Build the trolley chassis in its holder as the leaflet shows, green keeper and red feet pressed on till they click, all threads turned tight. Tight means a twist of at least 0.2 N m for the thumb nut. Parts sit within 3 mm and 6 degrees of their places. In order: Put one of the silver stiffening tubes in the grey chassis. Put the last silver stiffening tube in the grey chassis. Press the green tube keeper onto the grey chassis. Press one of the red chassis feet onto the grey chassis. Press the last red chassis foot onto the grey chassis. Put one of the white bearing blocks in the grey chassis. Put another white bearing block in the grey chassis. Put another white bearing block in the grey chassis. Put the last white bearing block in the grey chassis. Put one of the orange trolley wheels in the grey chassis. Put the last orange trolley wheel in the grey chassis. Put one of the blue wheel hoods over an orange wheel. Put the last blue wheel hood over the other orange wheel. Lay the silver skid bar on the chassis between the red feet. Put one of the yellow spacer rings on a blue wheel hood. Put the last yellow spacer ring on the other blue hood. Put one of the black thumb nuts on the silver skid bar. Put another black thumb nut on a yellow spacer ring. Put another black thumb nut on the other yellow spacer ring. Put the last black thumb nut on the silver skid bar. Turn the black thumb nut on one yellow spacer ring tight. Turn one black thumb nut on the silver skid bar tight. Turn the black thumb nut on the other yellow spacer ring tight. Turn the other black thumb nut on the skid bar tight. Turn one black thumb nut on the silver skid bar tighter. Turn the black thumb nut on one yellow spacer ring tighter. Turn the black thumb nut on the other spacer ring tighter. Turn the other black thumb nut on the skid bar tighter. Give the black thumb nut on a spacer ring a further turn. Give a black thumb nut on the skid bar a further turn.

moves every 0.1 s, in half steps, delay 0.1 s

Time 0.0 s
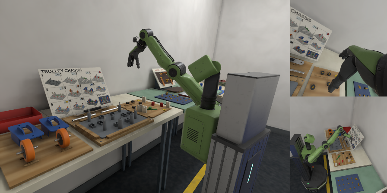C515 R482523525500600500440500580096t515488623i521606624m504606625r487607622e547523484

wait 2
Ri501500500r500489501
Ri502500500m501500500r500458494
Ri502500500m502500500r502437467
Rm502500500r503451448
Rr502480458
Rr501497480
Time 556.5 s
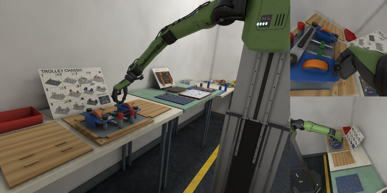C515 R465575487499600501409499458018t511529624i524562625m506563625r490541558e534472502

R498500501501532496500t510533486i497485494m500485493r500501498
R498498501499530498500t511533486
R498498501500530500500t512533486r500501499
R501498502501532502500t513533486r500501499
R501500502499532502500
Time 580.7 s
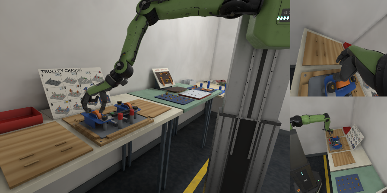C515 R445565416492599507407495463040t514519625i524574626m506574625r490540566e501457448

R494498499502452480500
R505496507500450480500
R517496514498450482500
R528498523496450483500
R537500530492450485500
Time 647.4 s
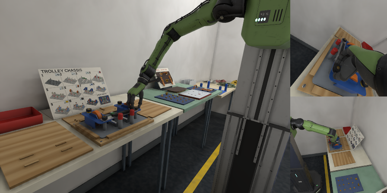C515 R491575465499600500433499425033t515523624i524571626m506570626r490540566e541468508

R500500500
hold
hold
hold
Rt500504501i500493500m500495500
hold
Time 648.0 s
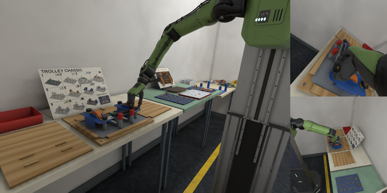C515 R491575465499600500433499426028t515524625i524568626m506568626r490540566e541468508

Rt500505500i500493499m500494499
Rt500506500i500492500m500494500
Rt500506500i500498500m500495500
Rt500505499i499496499m500498499
Rt501518494i498491496m500493496r500500498
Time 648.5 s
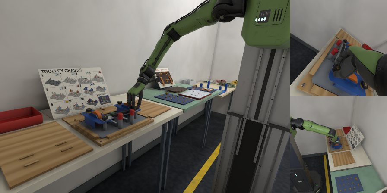C515 R491575465499600500433499426020t515528625i524564626m506564626r490540566e541468508

Rt503528488i497485494m500488493r500500497
R500500500499502498500t502522492i498487496m500490496r500500497
R499500498501508497500r500500497
R499498498503512497500m499490496r500500497
R499500498502516495500r500500497
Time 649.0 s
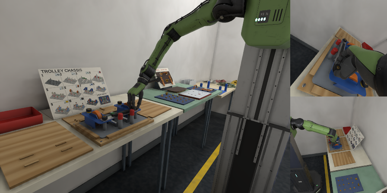C515 R491575465501600500429501429018t514530624i524563626m506563625r490540561e540468508

R499500498502518495500
R500500500503520497500t504521493r500501497
R498500501504520499500t506525491i497488496m500489496
R499500503504520499500t508528489i497487495m500488495r500501498
R499500503504520499500t509531487i497486494m500486494r500501499
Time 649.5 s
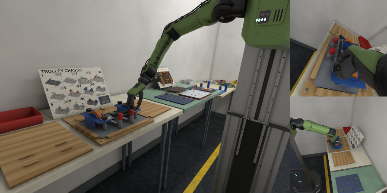C515 R491575464504600502418504443017t511530624i524561625m506563625r490541557e540467508

R499500503502520499500r500501499
R499500503503520501500t511531487r500501499
R499498503503520501500r500501499
R501498502500522500500
R500498500500522500500t513531487
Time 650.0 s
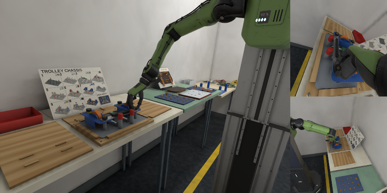C515 R491575465504600502408505461017t509530624i524561625m507563625r490543556e541468508

R501498502501520502500
R501498502501520502500t516531487i497486495m498486493
R500498500499520503500
R500498500499520503500
R502498499499520503500t518531487
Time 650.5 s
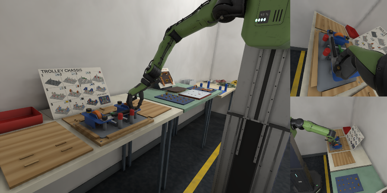C515 R491575465502600501403503476016t508531623i525560625m505563624r490543556e543471509

R502498499499522503500
R503498501499522503500t520531487i496486495
R502498499499518503500
R501498497499516503500t520531486i496484494m501489495
R501498497499514503500
